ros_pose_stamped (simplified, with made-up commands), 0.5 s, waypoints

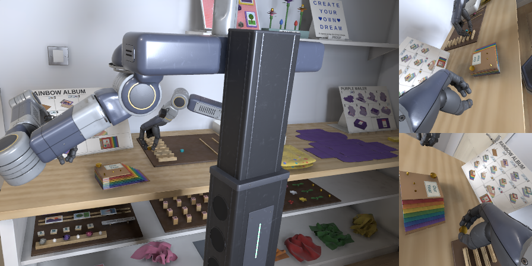R 475 -7 94, 0 0 -100, 75 66 0, 12, tips 15 33 124, 24 60 125, 6 61 125, -10 42 56, -22 41 51. L 438 318 108, 0 0 -100, -48 88 0, 10, tips 15 -34 125, 23 -59 125, 6 -59 125, -10 -40 66, -22 -40 59. Base. Camera -657 515 556, 79 -53 -30, -54 -84 6
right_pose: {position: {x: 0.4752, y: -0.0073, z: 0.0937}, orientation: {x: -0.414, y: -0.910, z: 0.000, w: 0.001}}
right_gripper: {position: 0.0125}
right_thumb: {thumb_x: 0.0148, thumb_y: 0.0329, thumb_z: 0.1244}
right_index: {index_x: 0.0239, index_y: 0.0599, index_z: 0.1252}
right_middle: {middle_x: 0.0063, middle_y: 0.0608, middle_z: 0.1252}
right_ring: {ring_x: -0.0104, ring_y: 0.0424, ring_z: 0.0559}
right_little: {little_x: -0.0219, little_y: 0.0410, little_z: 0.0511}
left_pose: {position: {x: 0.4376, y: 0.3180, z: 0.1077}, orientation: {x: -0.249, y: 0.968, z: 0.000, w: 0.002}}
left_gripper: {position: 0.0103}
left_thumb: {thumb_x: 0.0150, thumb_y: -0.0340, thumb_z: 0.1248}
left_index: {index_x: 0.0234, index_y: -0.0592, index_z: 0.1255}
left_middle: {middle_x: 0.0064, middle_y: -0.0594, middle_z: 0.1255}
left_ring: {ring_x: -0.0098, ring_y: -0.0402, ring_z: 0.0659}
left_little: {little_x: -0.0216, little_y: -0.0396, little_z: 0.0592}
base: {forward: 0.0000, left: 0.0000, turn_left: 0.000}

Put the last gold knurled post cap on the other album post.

right_pose: {position: {x: 0.4027, y: 0.1643, z: 0.1070}, orientation: {x: -0.343, y: -0.939, z: -0.003, w: -0.002}}
right_gripper: {position: 0.0000}
right_thumb: {thumb_x: 0.0157, thumb_y: 0.0444, thumb_z: 0.1211}
right_index: {index_x: 0.0227, index_y: 0.0542, index_z: 0.1234}
right_middle: {middle_x: 0.0061, middle_y: 0.0562, middle_z: 0.1232}
right_ring: {ring_x: -0.0107, ring_y: 0.0426, ring_z: 0.0557}
right_little: {little_x: -0.0215, little_y: 0.0410, little_z: 0.0510}
left_pose: {position: {x: 0.4376, y: 0.3183, z: 0.1075}, orientation: {x: -0.249, y: 0.968, z: 0.000, w: 0.002}}
left_thumb: {thumb_x: 0.0147, thumb_y: -0.0344, thumb_z: 0.1243}
left_index: {index_x: 0.0235, index_y: -0.0589, index_z: 0.1255}
left_middle: {middle_x: 0.0063, middle_y: -0.0591, middle_z: 0.1255}
left_ring: {ring_x: -0.0099, ring_y: -0.0403, ring_z: 0.0653}
left_little: {little_x: -0.0217, little_y: -0.0397, little_z: 0.0587}
